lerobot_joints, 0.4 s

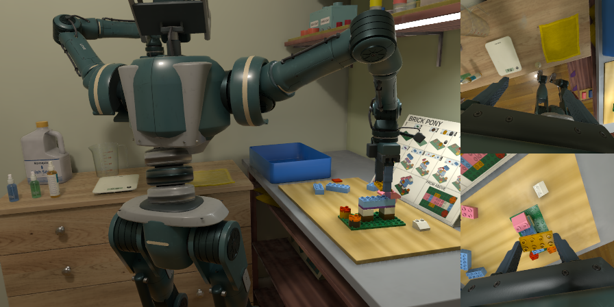R joints 47 125 -82 118 -81 55 69, 173 -546 133, -1 0 -100, -97 -23 1, 62. L joints -20 134 40 108 132 -88 41, 380 260 402, 0 0 -100, 0 -100 0, 110. Torso joints 447. Base. Camera -897 -471 465, 92 32 -23, 32 -95 -4
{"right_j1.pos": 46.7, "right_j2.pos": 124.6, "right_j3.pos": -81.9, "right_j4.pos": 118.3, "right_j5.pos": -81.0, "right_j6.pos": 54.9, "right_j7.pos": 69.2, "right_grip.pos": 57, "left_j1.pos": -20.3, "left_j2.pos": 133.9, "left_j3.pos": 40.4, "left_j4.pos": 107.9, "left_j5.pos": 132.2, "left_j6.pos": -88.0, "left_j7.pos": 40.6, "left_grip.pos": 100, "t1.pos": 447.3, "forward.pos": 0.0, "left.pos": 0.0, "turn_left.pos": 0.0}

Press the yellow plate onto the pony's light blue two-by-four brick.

{"right_j1.pos": 45.2, "right_j2.pos": 119.8, "right_j3.pos": -82.9, "right_j4.pos": 118.8, "right_j5.pos": -85.6, "right_j6.pos": 52.2, "right_j7.pos": 63.7, "right_grip.pos": 48, "left_j1.pos": -20.4, "left_j2.pos": 133.9, "left_j3.pos": 40.4, "left_j4.pos": 108.0, "left_j5.pos": 132.2, "left_j6.pos": -87.9, "left_j7.pos": 40.6, "left_grip.pos": 100, "t1.pos": 447.4, "forward.pos": -0.1, "left.pos": -0.1, "turn_left.pos": 0.0}
